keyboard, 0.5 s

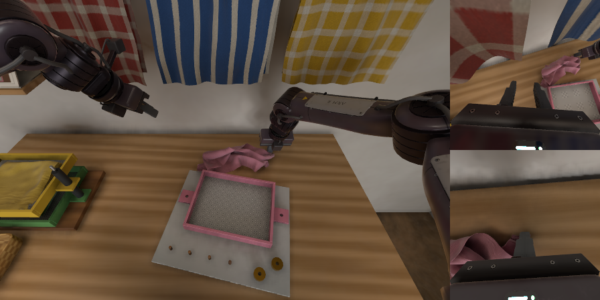R 181 577 538, -1 96 29, 100 1 2, 0. L -210 318 438, 24 82 52, 91 0 -42, 35. Base. Head 0 47. Camera 593, 0 73 68, 100 0 0

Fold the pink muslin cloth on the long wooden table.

R> d20 s11 k1 q1
